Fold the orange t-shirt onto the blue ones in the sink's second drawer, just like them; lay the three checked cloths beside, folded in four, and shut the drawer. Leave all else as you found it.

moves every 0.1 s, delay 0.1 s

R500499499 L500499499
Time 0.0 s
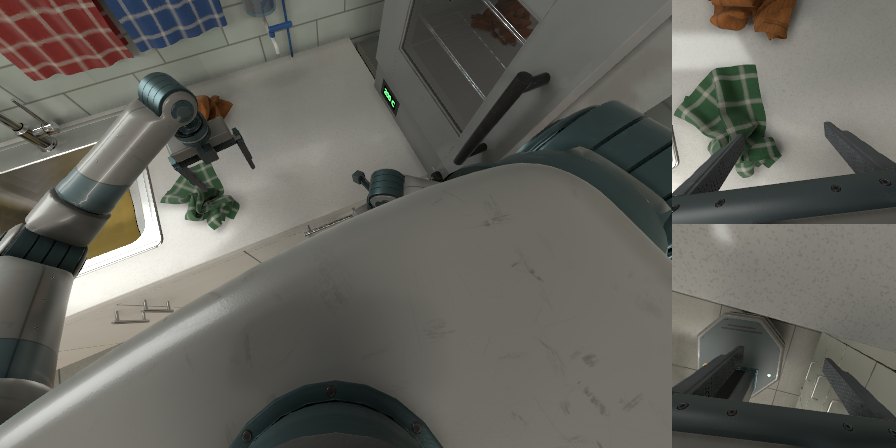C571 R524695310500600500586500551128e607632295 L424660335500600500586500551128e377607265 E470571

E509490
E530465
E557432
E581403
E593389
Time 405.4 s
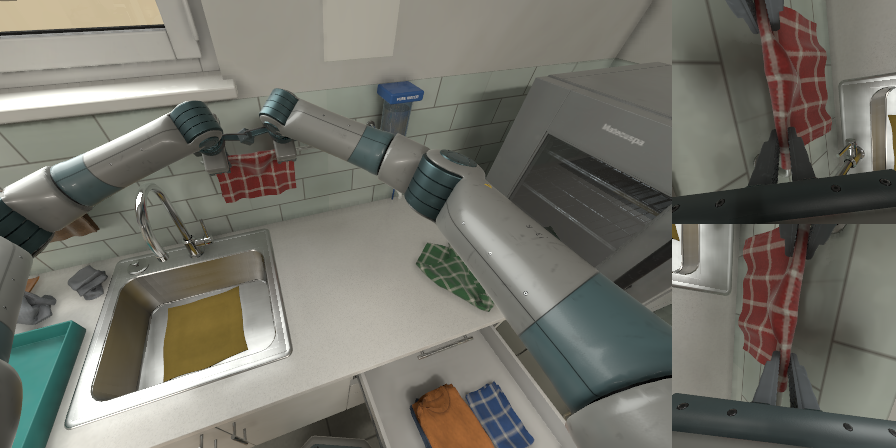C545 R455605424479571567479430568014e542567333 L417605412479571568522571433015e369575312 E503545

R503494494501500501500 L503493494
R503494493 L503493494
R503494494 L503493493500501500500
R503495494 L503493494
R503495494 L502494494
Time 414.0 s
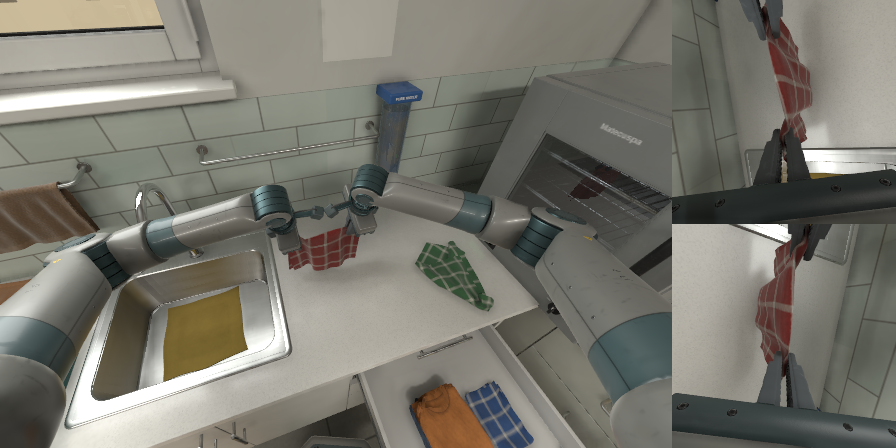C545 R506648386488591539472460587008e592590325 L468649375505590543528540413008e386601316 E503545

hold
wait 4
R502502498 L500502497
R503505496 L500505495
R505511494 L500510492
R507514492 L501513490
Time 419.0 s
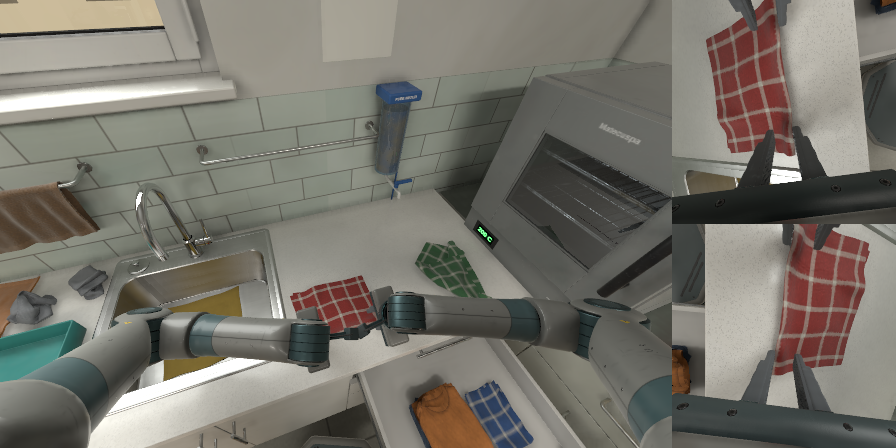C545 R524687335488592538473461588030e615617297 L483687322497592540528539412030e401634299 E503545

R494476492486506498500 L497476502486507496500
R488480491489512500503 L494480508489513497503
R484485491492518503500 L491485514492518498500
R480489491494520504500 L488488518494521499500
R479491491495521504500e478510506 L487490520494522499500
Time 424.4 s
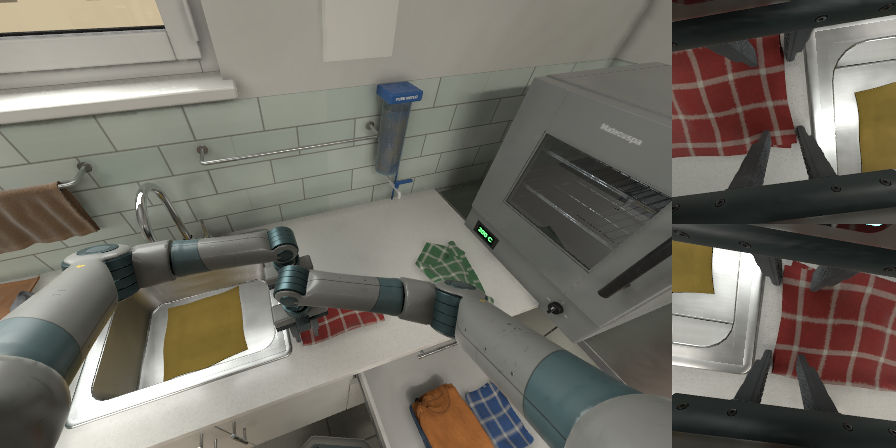C545 R476692323503600501594497534040e558626310 L466692352504600501406504467043e389606315 E503545

R501502499
L501503499
hold
hold
R502502499500500500494 L502503499500500500493
R503502500 L503502500
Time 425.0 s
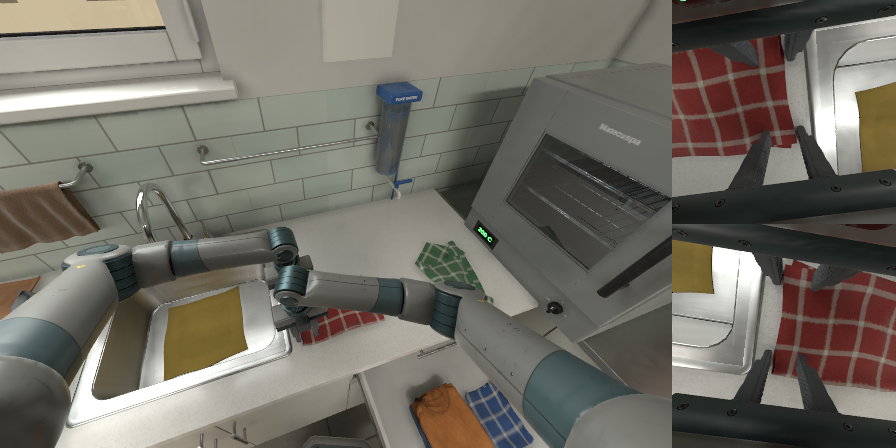C545 R476692324503600501594496534040e558626311 L466692352504600502406504467043e389606316 E503545

R505502500500500500491 L505502500500500500486
R506502501 L505502500
R507501501500500500490 L506502500499500501490
R508501501 L506502501499500501490
R507502501500500500496 L506502501500500501495
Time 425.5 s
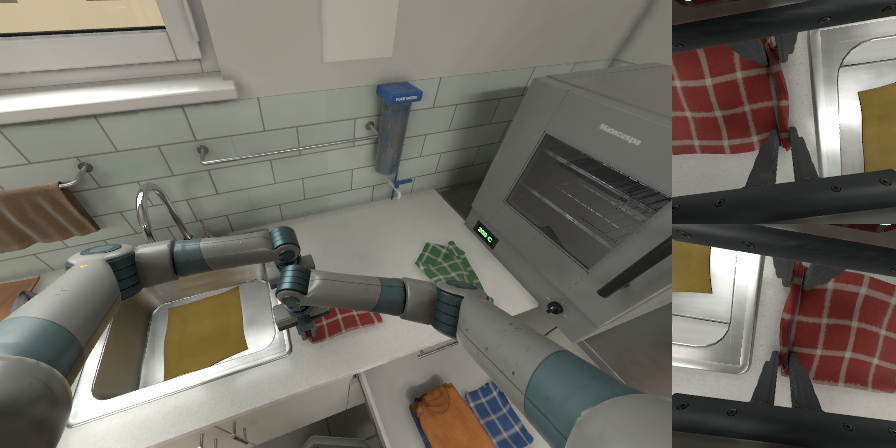C545 R477692324503600502594496534017e559626311 L468692353504600502406505466018e390606316 E503545

R507502501 L506501501
R507502501500500500494 L506501500500500500495
R507501501 L506502501
R507501501 L506502501499500500495
R507502501 L506501501500500500495
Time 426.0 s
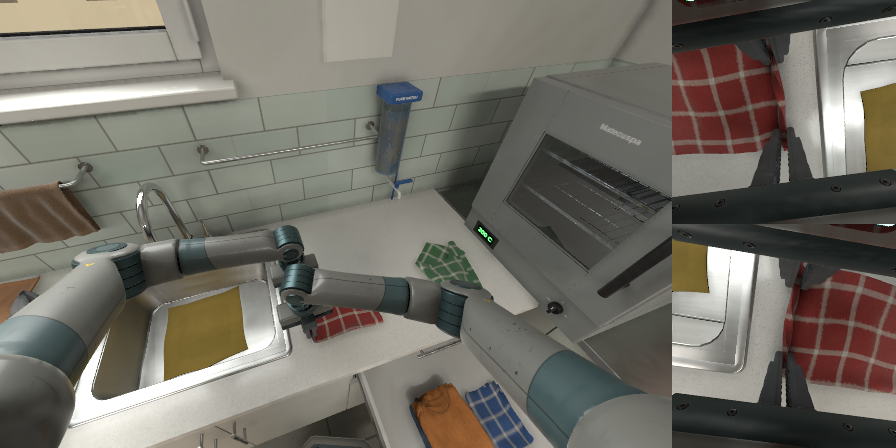C545 R479692325503600502594496534006e561626311 L470692354504600502406504466009e392606317 E503545

L505501500500500501495
L503502499500500501495
L502502499
R503502499
hold
hold
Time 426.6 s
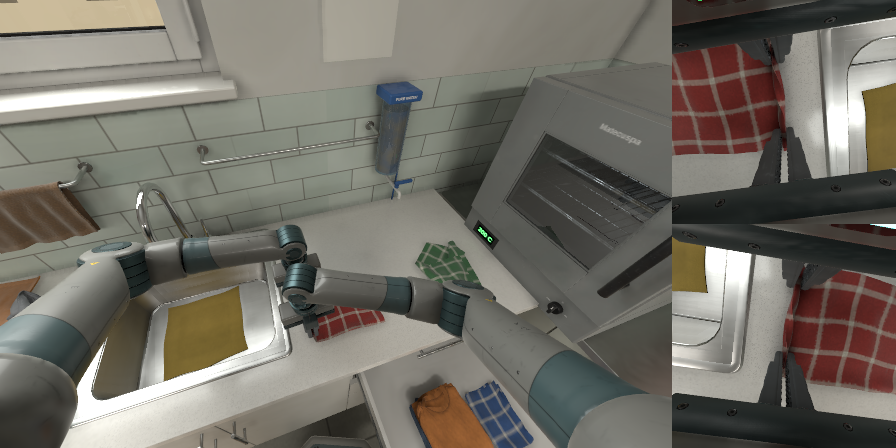C545 R480692325503600502594496534006e562626311 L471692354503600502406504466009e394607318 E503545

R504496499500501501500 L502496499
R505490500 L503490499499500501500
R507481501500501503500 L506481500498501502500
R509473501500500503500 L510472501498501503500
R513469502500500504500 L514469502498501503500
R518470504500501504500 L518469504498500503500
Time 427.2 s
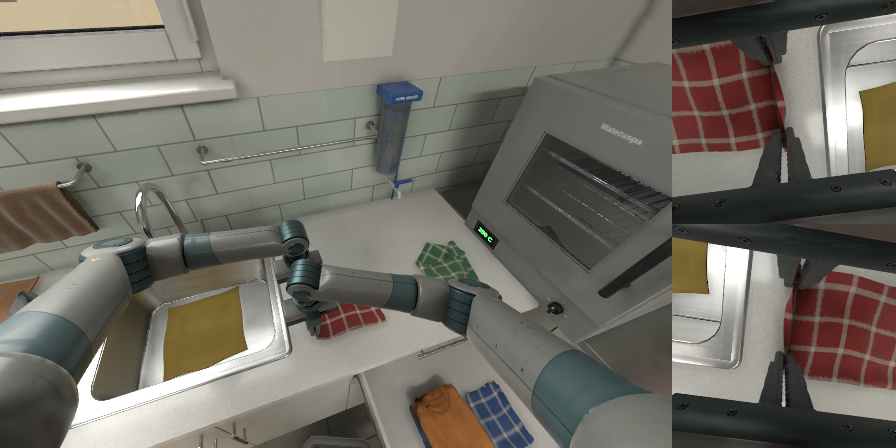C545 R482689325502600501594498533005e565625311 L472689354502600500406502467009e395605319 E503545

R523473505500501504500 L522473505498500504500
R526476506499501504500 L526475507498500504500
R528480507499501504500 L529479507497501504500
R530482508499501504500 L531482508498501503500
R532486508500501504500 L532486507498501503500
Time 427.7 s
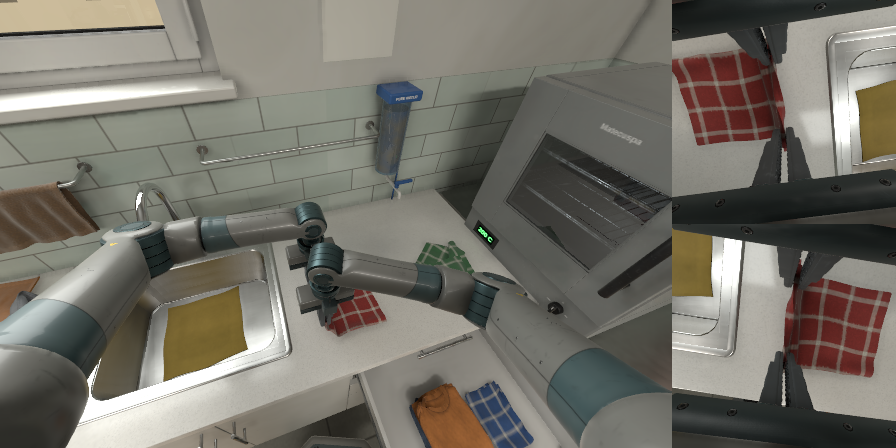C545 R490677328495600501595504532005e576622312 L480677356497600497406496467009e405600326 E503545

R533490508500501504500 L533490508498500503500
R534494508500500504500 L533494508498500503500
R534498509500500504500e538492491 L534497508498500503500
R534502509500500503500e537492490 L533501509499501503500
R533505509500501503500 L533504509499501503500
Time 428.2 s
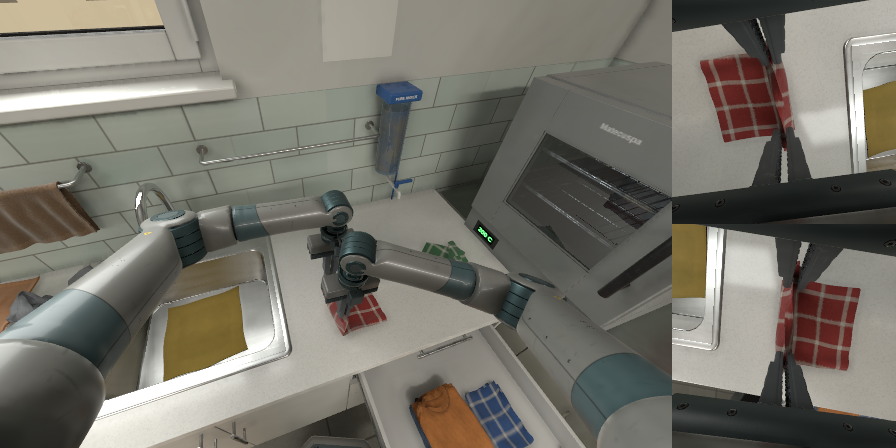C545 R503674331490599501594510532005e591619309 L493674360493599493406491468009e420598331 E503545

R532508508500501504500 L532508508499501503500
R531511508500501504500 L531511507498500503500
R529516507500501504500 L529515507498500503500
R526520506500501504500 L526519506498501503500
R522524505500501504500 L522524505498501503500
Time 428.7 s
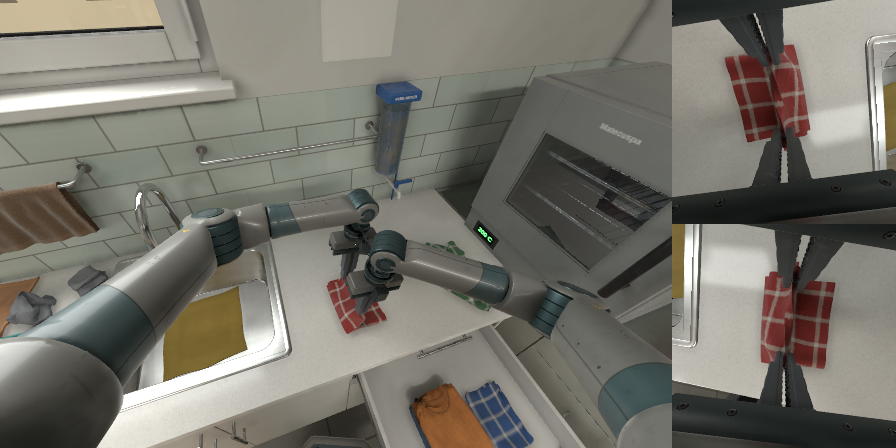C545 R514677335485599501594514531005e604618303 L504677364489599491406486469009e438598333 E503545

R518526505500501505500 L517526504499501503500
R512525503500501504500 L512525502499501503500
R507520501500501503500 L507520501499500503500
R503513500 L503513500
L500506500500500501500
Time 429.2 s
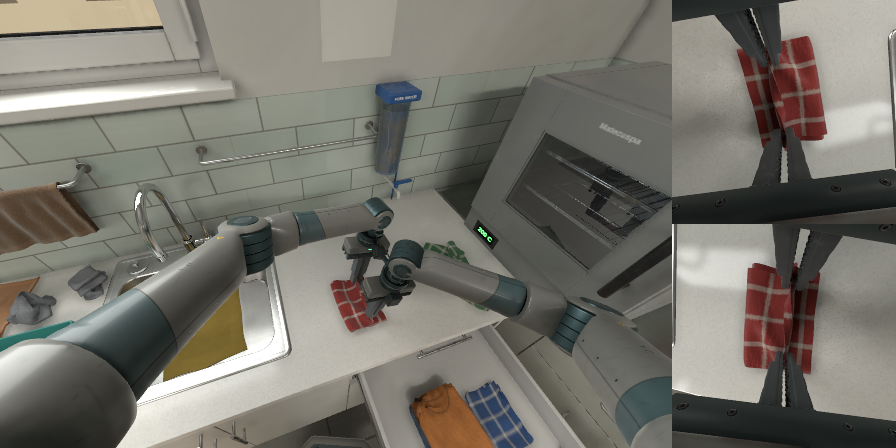C545 R522686337479598500594520529005e610620297 L512686366484598488406481471009e453601330 E503545

hold
L499500499
hold
hold
hold
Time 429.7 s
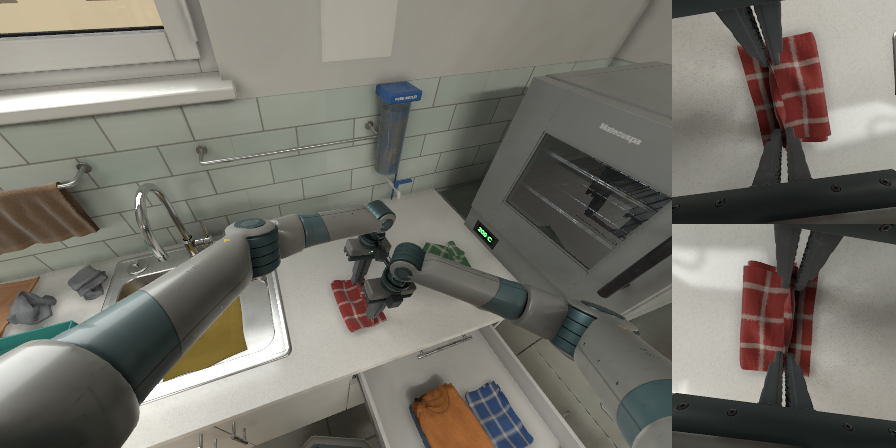C545 R522689338478598500594521529005e611621296 L513689366482598487407479471009e455602329 E503545

hold
R498500499 L498499499
hold
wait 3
R500499499500500500503 L500499499500500499507
R502499500500500500513 L501499500500500499510
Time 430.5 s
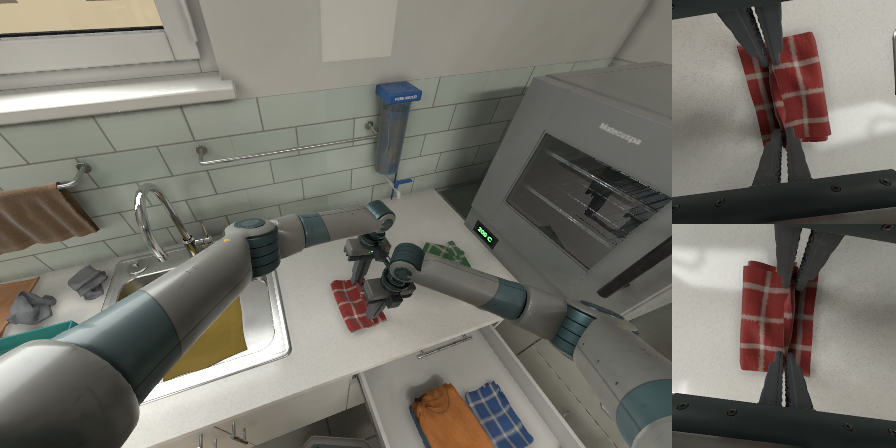C545 R522689338478598500594521529005e611621296 L513689366482598487407479471009e455602329 E503545

R504499501501499499500 L503499501500500498500
R506499502501499498510 L505499501501500498510
R508498502501499497500 L507498502501500497500
R510497503502500496500 L509497502501500496500
R513496504502500494500 L512496503502500493500
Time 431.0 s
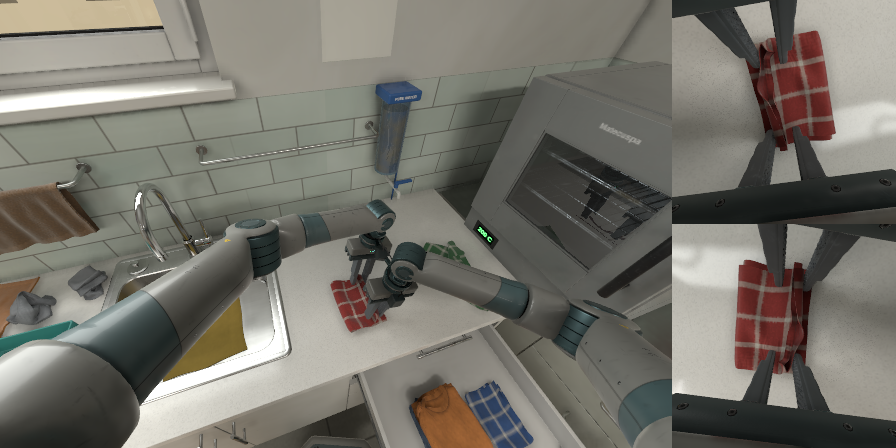C545 R524689338480598501594519530028e611620296 L514689367484598488406481471029e456602329 E503545

R515494505503500491500 L514494503503500491500
R515489504503500490500 L513489503503500490500
R512483503503500490503 L510483503503500490500
R508478502503500491500 L505476501503499491500e478492507
R505474500503498492500 L500472500503498492503
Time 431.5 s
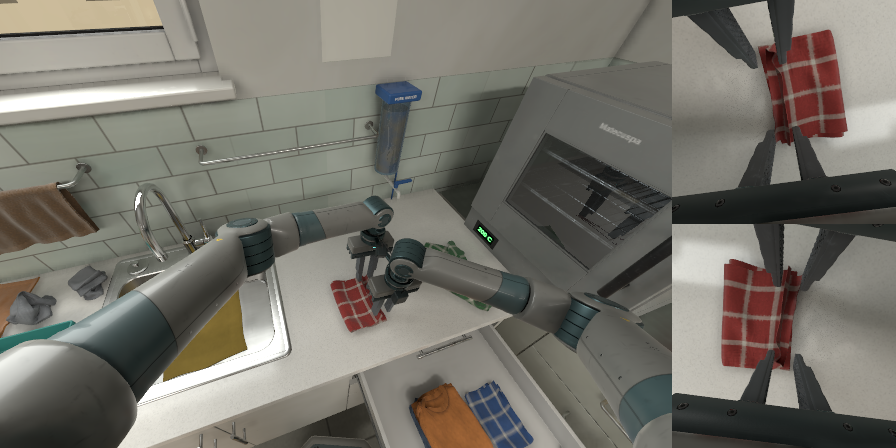C545 R530686340491600505595507530031e612618298 L520686369496600491405494470029e452602330 E503545

R501477498502492494500 L490473498504493494500
R499482497501486496500 L482477496504488495500
R497487496501481497500 L475481494505483497500
R496490496501478498503 L471482493505481497500
R495491495501477498500e500487510 L469483493505481498500
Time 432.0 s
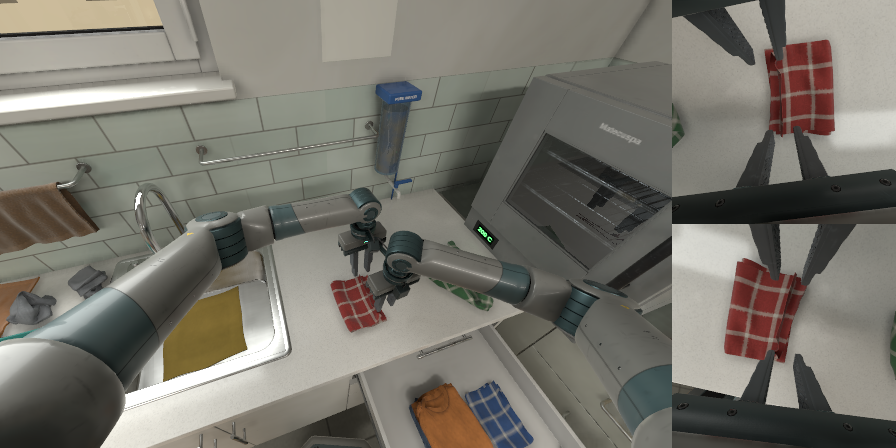C545 R531679340497600507591500541031e611613302 L516677368504600497408502460032e438600332 E503545

R495492495500476498500 L468484493505481498503
R495492495500477498500 L468484493504481498500
R495493495500477498503 L467484493504480498500
R495493495501477498500 L468483493504480498500
R495493495501477499500 L468484493505480498500
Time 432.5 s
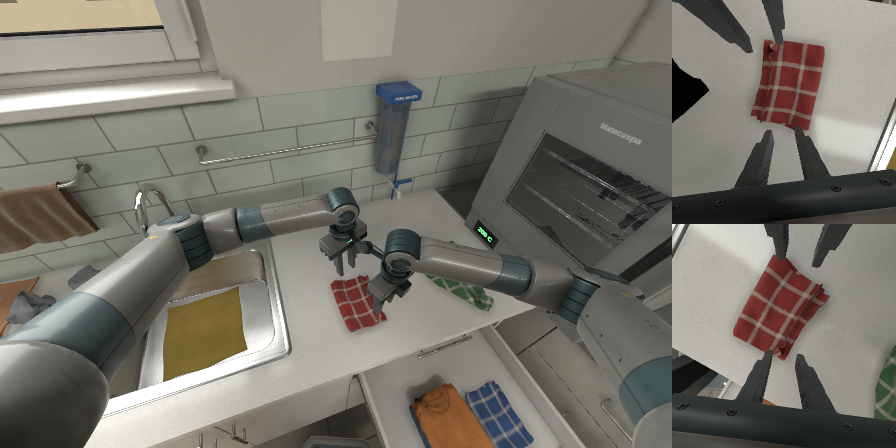C545 R529676339498600507573497568037e611609306 L504671366507600505422508438035e421600330 E503545

R495494495501477499500 L468484492505480498500
R495496495500477499500 L468485491504480498503
R493499495500477498500 L469487489503479497500
R492501495501477498503 L470489488502479496500
R491503495501478498500 L470490486501478495500
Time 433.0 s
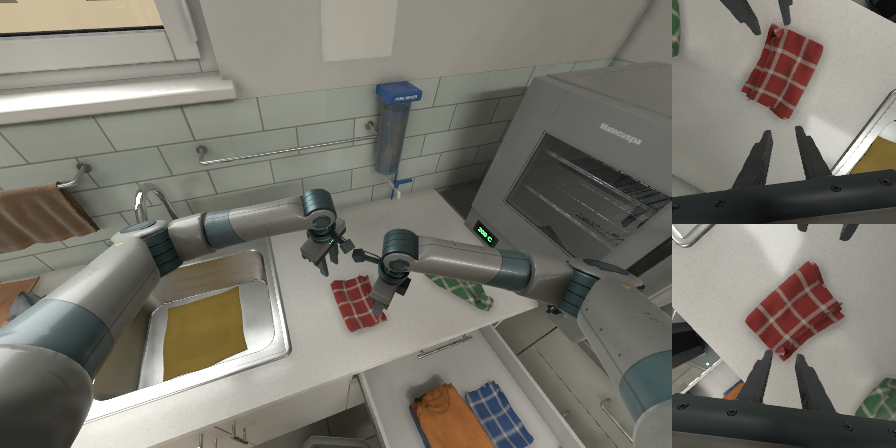C545 R527674337497600507546495589038e611605308 L491664362508599514445516418038e406601326 E503545

R491504495501478499500 L469490486501478495500
R491505495501478499500 L470490485500477495500
R491505495501478499500 L470490485500477495500
R491505495501478498500 L471490485500477495500
R491505495501478498503 L470490485501478495500
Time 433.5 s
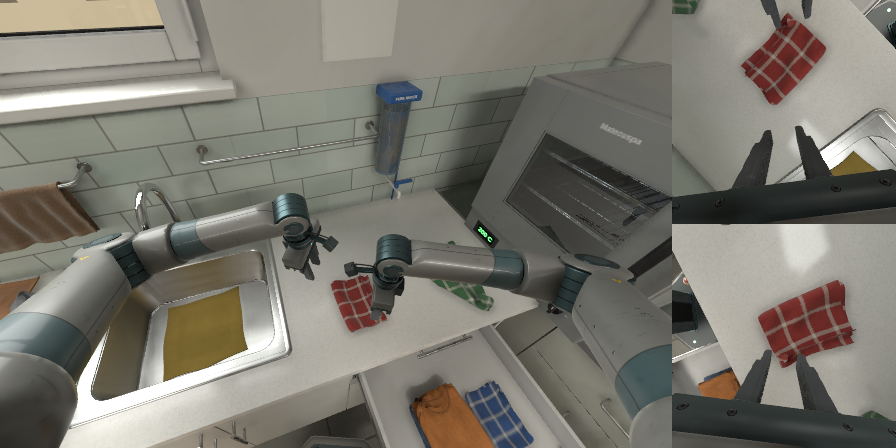C545 R524676336497600507517493598040e609604310 L479661357510598518474520405038e393603320 E503545

R491505495501478498500 L470490485501478495500
R491505495501478499500 L470491485501477495500
R491505495501478499500 L471490485501477495500
R492505495501478499500 L472491486501478496503
R493504496501481499500 L475491487500481496500
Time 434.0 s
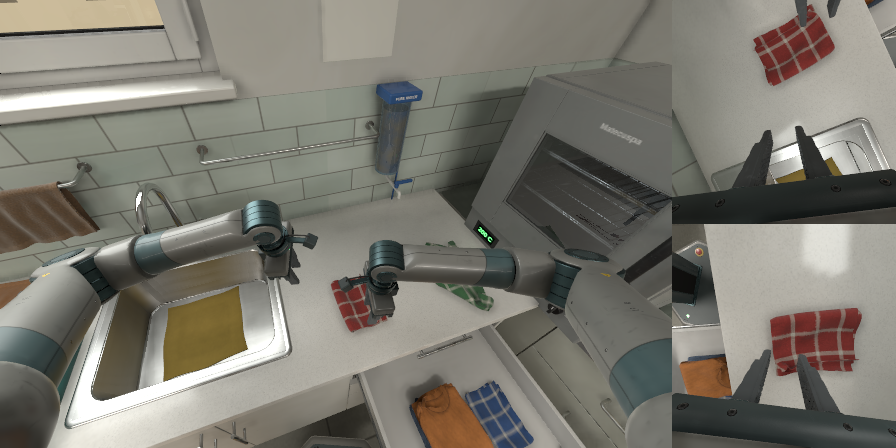C545 R520678334497600508486492599043e606603313 L468657352511597522506522403038e382604311 E503545

R495503497500485499500 L480493490500485497500
R497502498500491499500 L487495493500490498500
Re497496504
hold
R500499499
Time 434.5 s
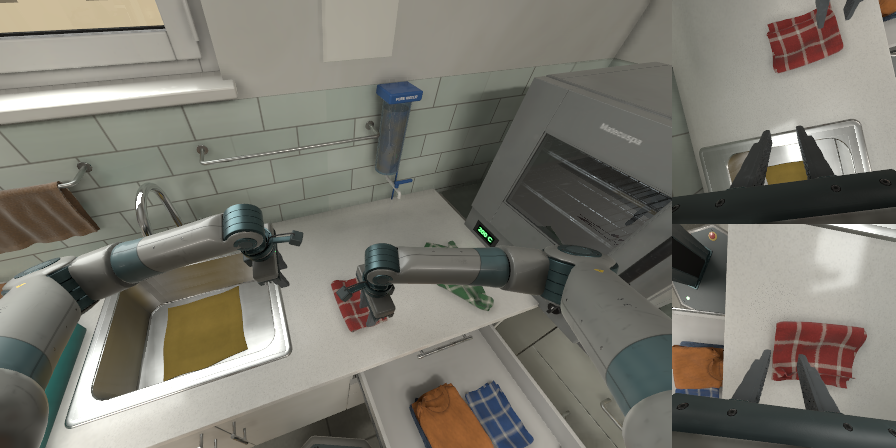C545 R519680333497600507470492595043e604603314 L461655349511596524523522405041e375605306 E503545

hold
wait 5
R502499499 L502499499
hold
hold
hold
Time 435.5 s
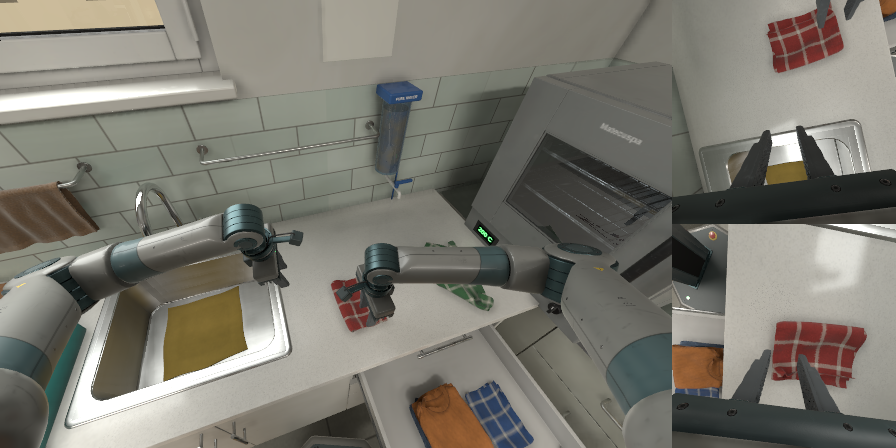C545 R519680333497600507470492595043e604602315 L461655349510596524523521405041e375605306 E503545

hold
R499501504500500500513
R498504511499500500537
R497507521497500499500
R496509528496500499524
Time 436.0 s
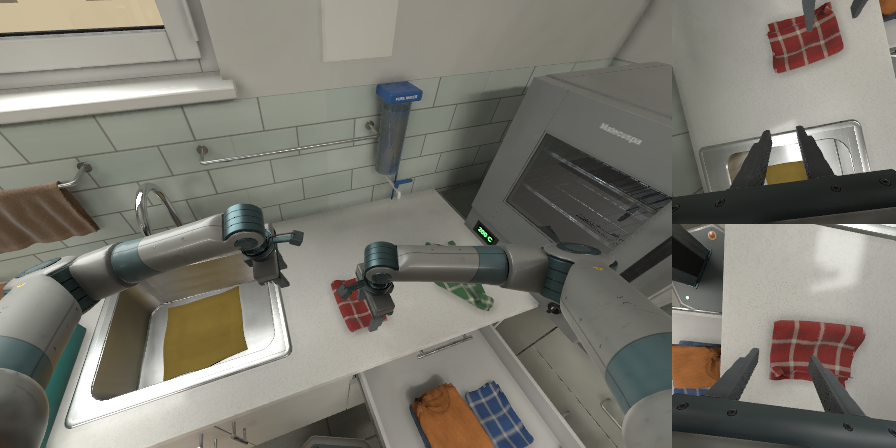C545 R519680335498600507470493595080e603602315 L461655349510596524523521405041e375605306 E503545

R495511533495500499500
R495512533495500499504
R497513526
R501514518
R505512510
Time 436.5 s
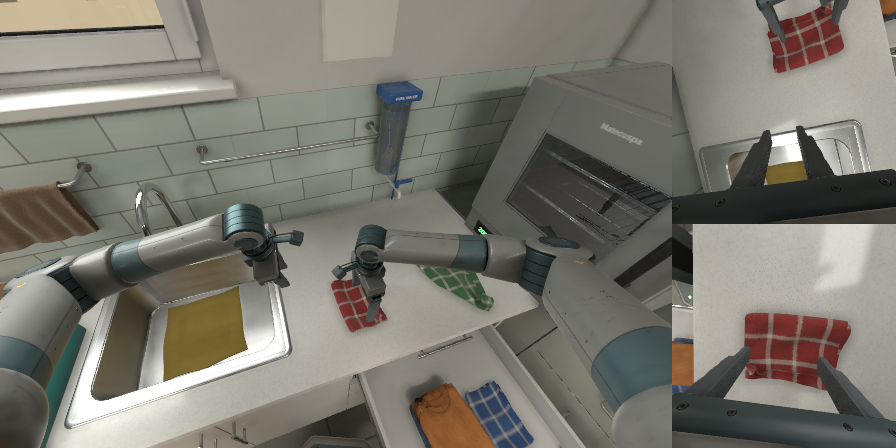C545 R517685347499600500470500595108e597602318 L462655349510596524523521405041e375605306 E503545

R509510506
R512506504
R515504504
R515502504
R515501504500500500500
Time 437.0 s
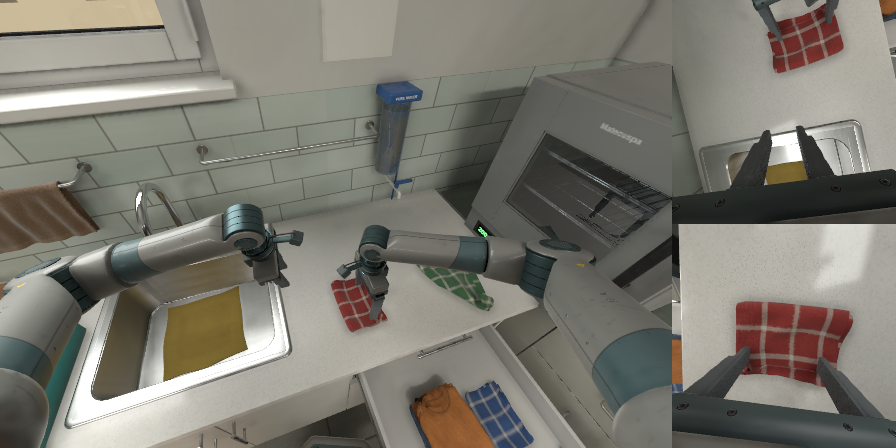C545 R520689350499600500470499595108e597603317 L461655349510596524523521405041e375605306 E503545

R513502503
R511503502
R507504501
R504504500
hold
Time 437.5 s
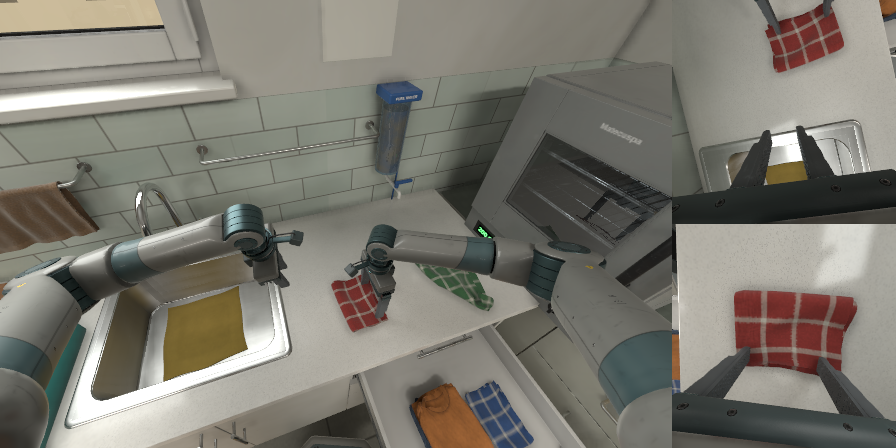C545 R524690352499600500470500595108e600602316 L461655349510596524523521405041e375605306 E503545

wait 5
R501500499
R501501499
R501502499
R500503499
hold
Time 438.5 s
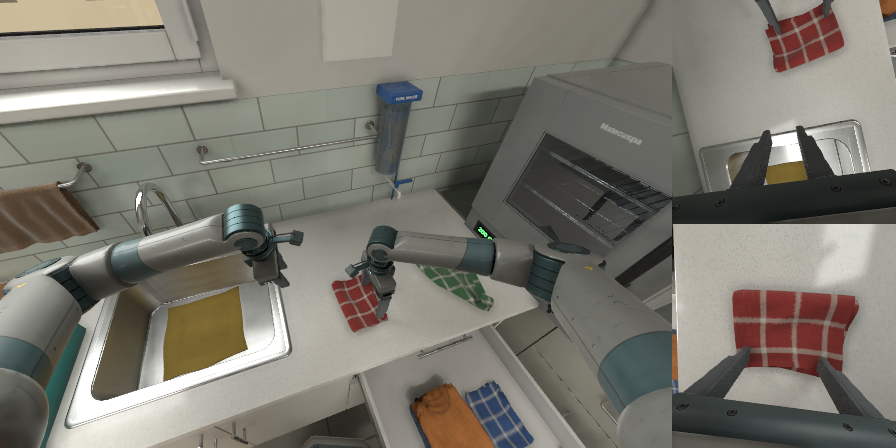C545 R525691352499600500470500595108e600603316 L461655349510596524523521405041e375605306 E503545

hold
hold
hold
R501495498500500500497
R501488497500500500490
R499480493501500500490
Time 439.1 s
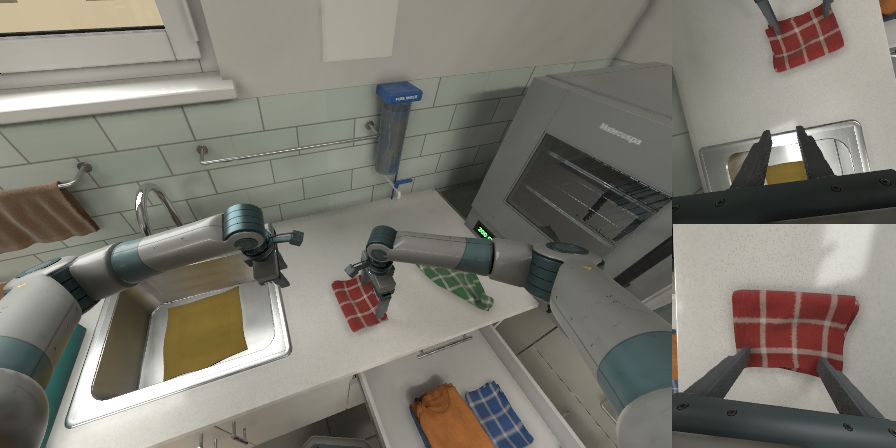C545 R525691352500600500470500595106e600603316 L461655349510596524523521405041e375605306 E503545

R497476487502500500490
R493479478503500500490
R491486469504500501466
R489491463504500501500
R488495461504500501488
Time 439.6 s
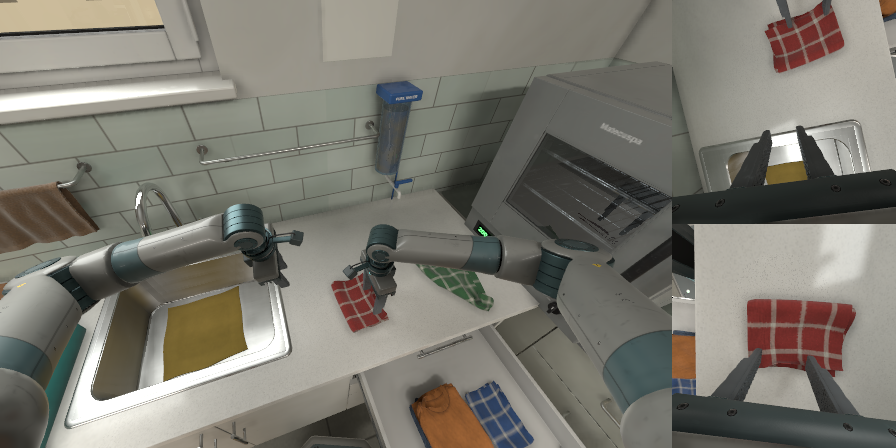C545 R523684346500600503470497595056e602601316 L461655349510596524523521405041e375605306 E503545

R489496465504500501500
R491497472503500501500
R494498482
hold
hold
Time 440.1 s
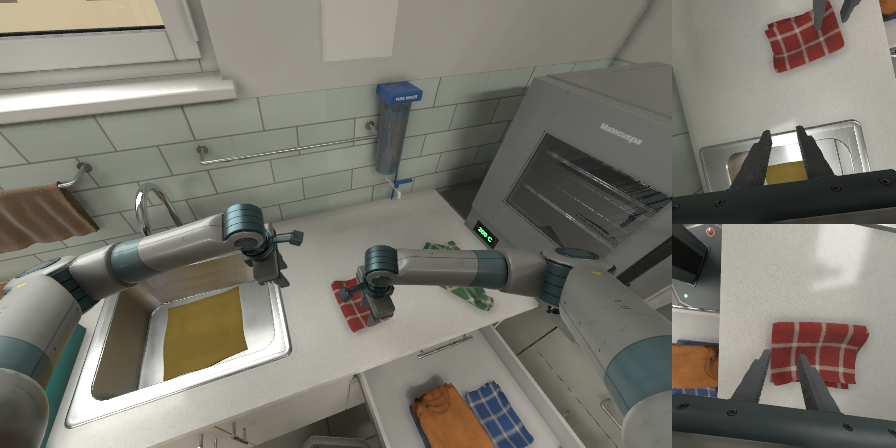C545 R520683335498600508470492595044e603604314 L461655349510596524523521405041e375605306 E503545

hold
hold
R501503498500499500500
R503507498500498500500
R504513498500496500500
R506517499500495501500
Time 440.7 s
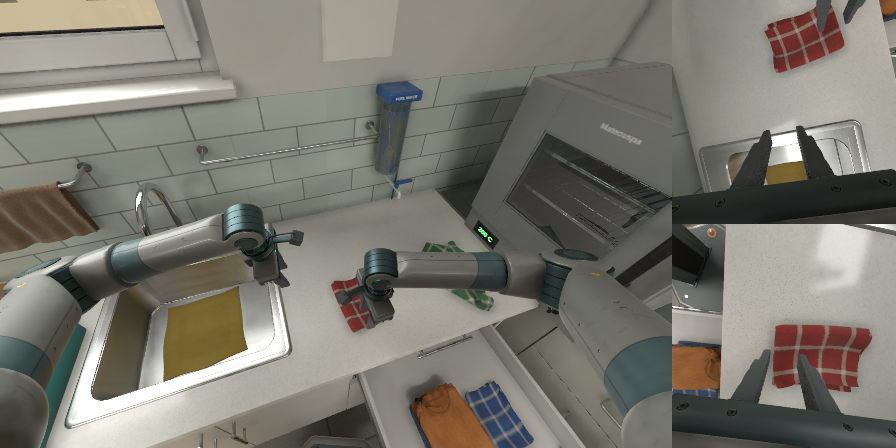C545 R519684333498600508469492595044e604605313 L461655349510596524523521405041e375605306 E503545

R505518499500495501500
R505515499500496501500
R503509499500497500500
hold
R501501499
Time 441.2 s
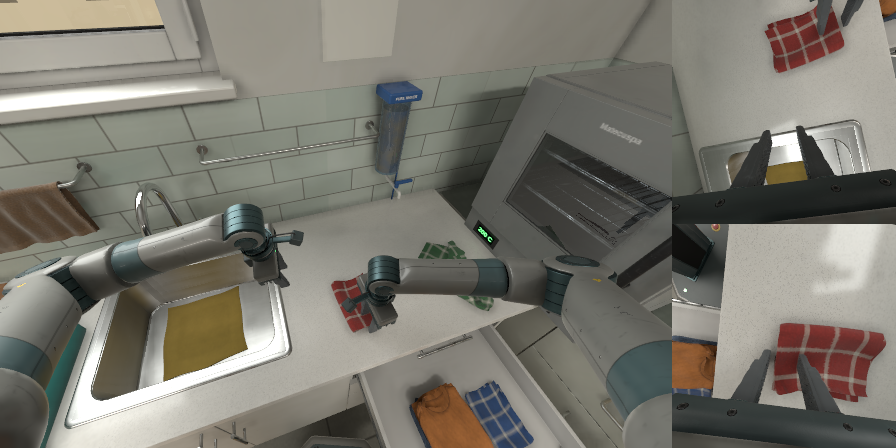C545 R521690333497600507464492593044e605607311 L461655349510596524523521405041e375605306 E503545

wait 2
R501500499
R501501499
R500502499
R500503499
R500503499
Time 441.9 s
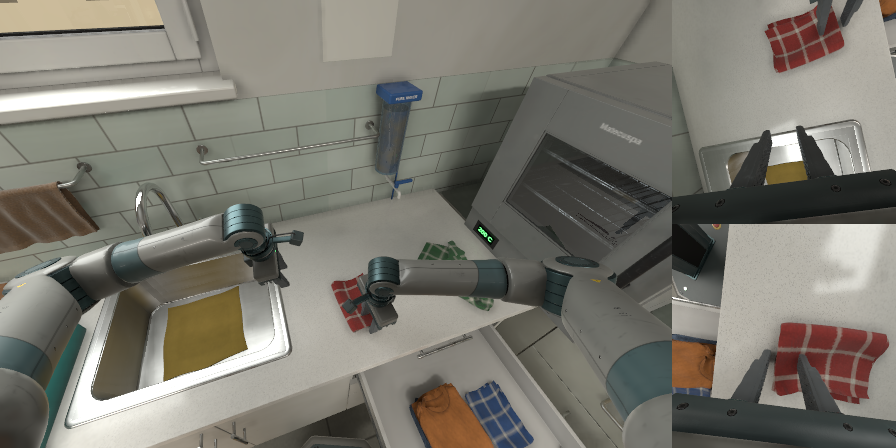C545 R521691333497600507463492593044e605607311 L461655349510596524523521405041e375605306 E503545

R500503499
R500502499
R500502500
R500502500
hold
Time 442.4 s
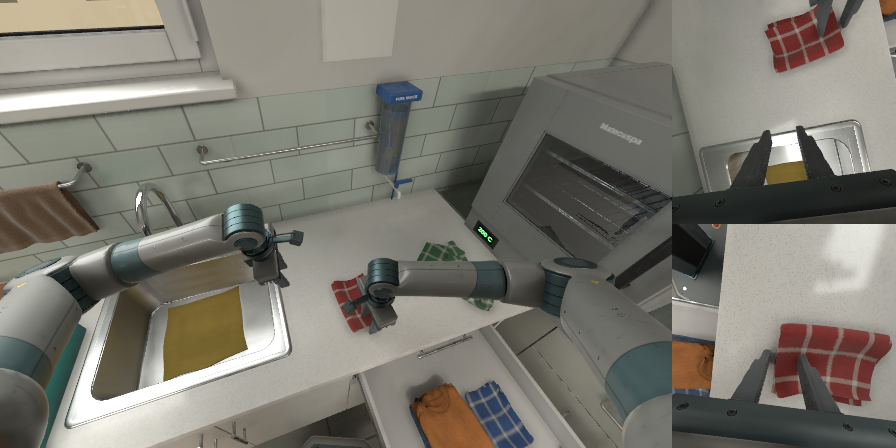C545 R521692333497600507463492593044e604608311 L461655349510596524523521405041e375605306 E503545

hold
R500502500501500501492
R500502501
R499501503501500501486
R499501504
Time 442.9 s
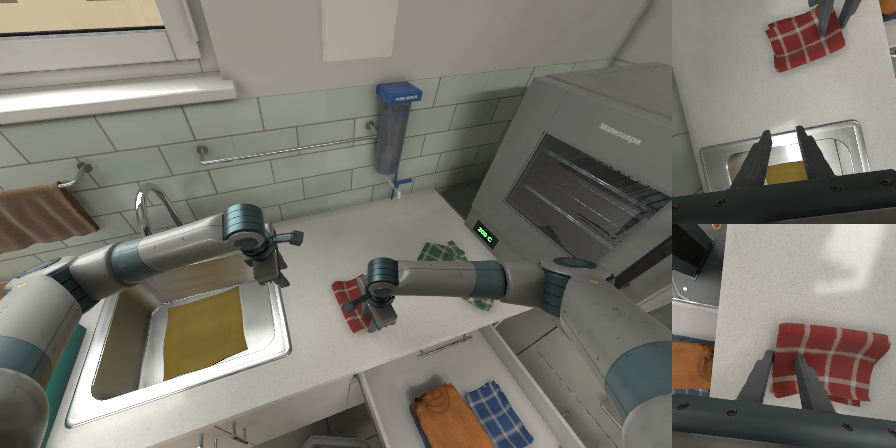C545 R521692333497600507463492593036e604608311 L461655349510596524523521405041e375605306 E503545

R498501505500500500490
R498500506500500500490
R498501505500500500494
R498501505
R498501504500500500493
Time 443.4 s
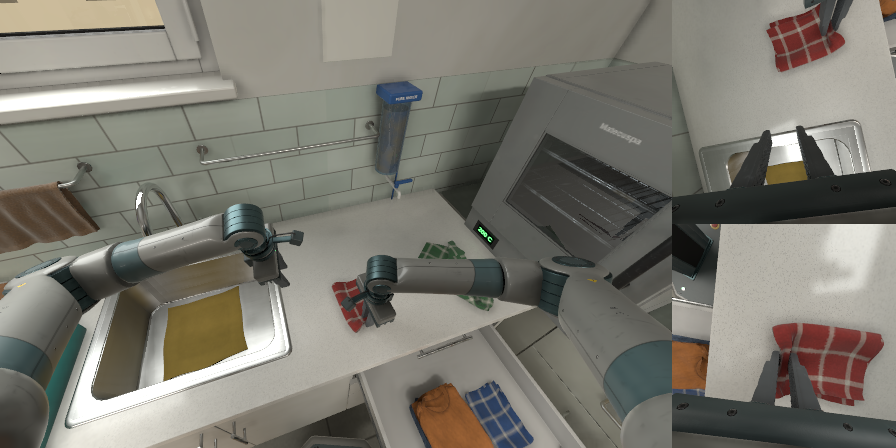C545 R520692335497600507463492593014e604607312 L461655349510596524523521405041e375605306 E503545

R498501505500500500493
R498501505500500500495
R498501504500500500495
R499501503500500500495
R499501502
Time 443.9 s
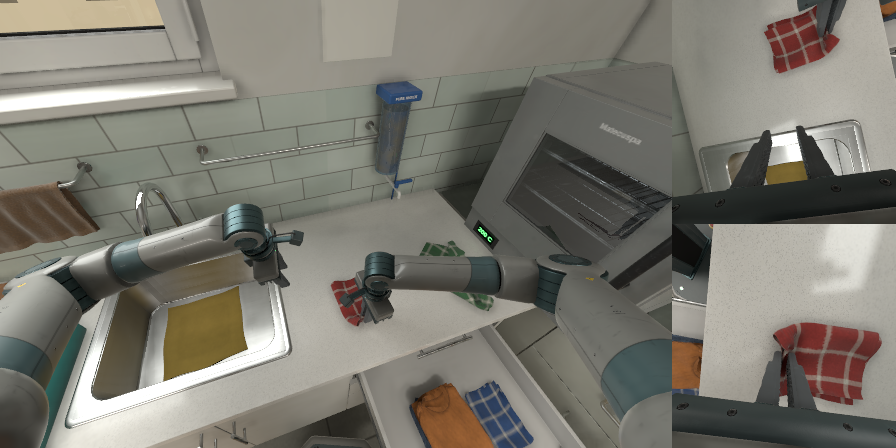C545 R519692337497600507463492593010e602607313 L461655349510596524523521405041e375605306 E503545

hold
hold
hold
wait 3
R500494501501500500500
R499486503501501500500
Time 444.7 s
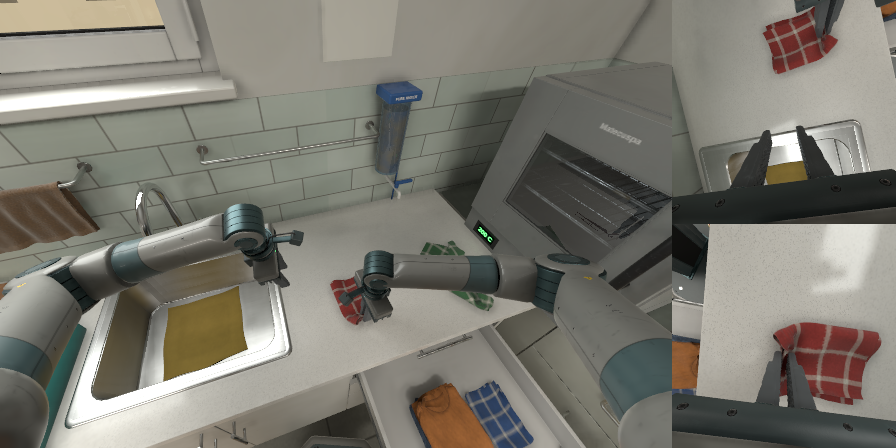C545 R519692338497600507463492593009e602607313 L461655349510596524523521405041e375605306 E503545

R499473506502501501500
R498463508502502501500
R498456510503502501500
R499453509503502501500
R500452508
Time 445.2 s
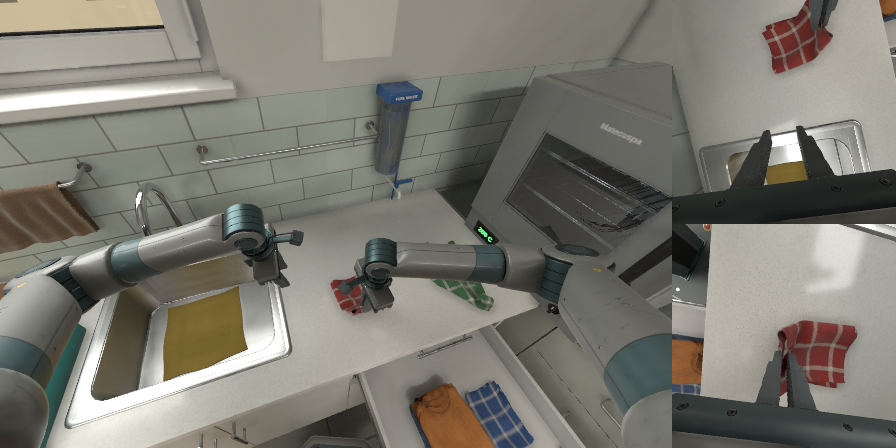C545 R518682341496599510465489593009e603603315 L461655349510596524523521405041e375605306 E503545

R502452507502502500500
R504451506501503500500
R505453505501504500500
R505458504
R505467502501502500500
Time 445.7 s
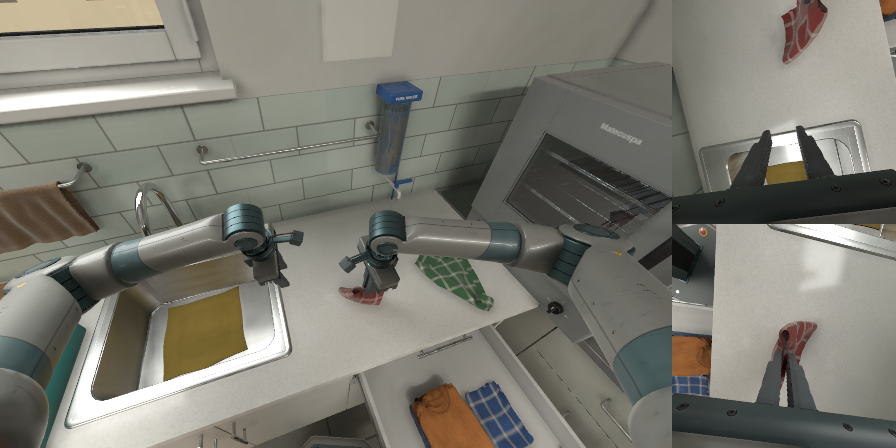C545 R519663344496599513468486594009e605593318 L461655349510596524523521405041e375605306 E503545

R503479501
R502489500500501500500
hold
hold
hold
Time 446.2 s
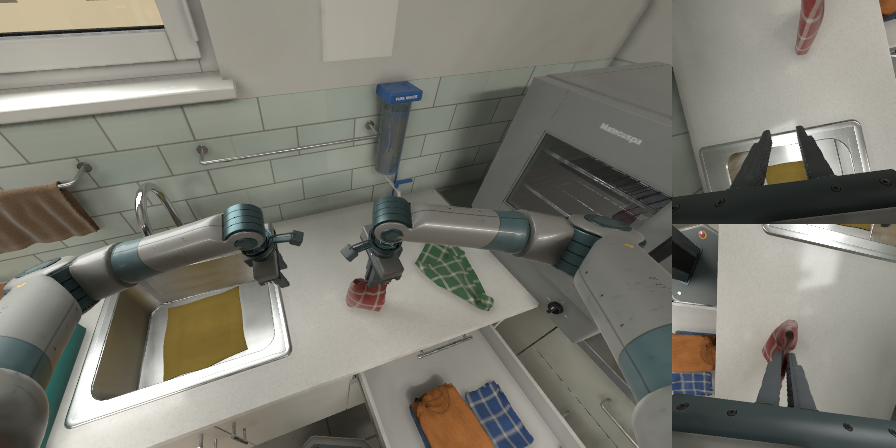C545 R520655345496599513470486594009e606589319 L461655349510596524523521405041e375605306 E503545

hold
hold
hold
hold
hold
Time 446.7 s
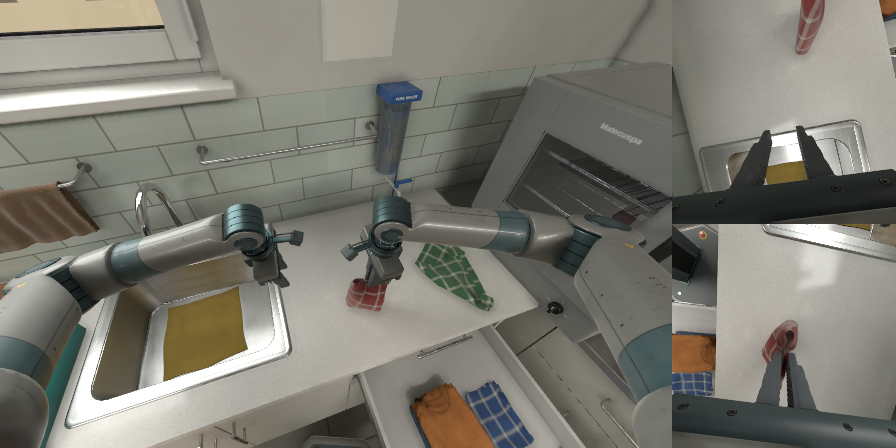C545 R520655345496599513470486594009e606589319 L461655349510596524523521405041e375605306 E503545

hold
hold
hold
hold
hold
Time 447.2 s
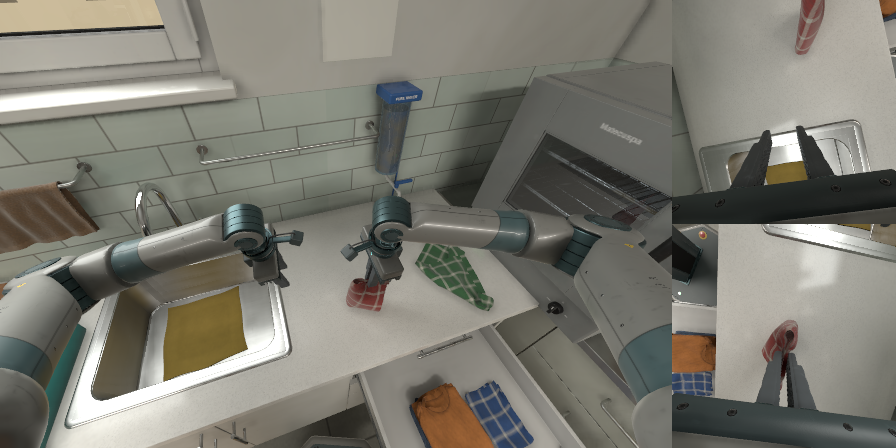C545 R520655345496599513470486594009e606589319 L461655349510596524523521405041e375605306 E503545

hold
hold
hold
hold
hold
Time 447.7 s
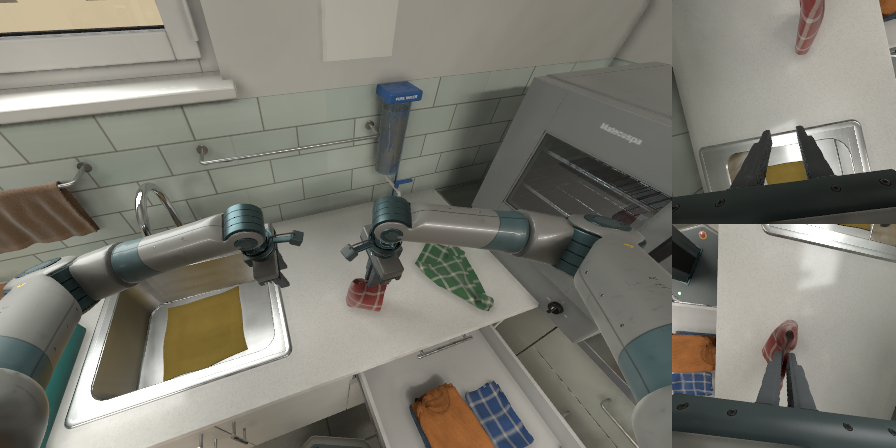C545 R520655345496599513470486594009e606589319 L461655349510596524523521405041e375605306 E503545

hold
hold
hold
hold
hold
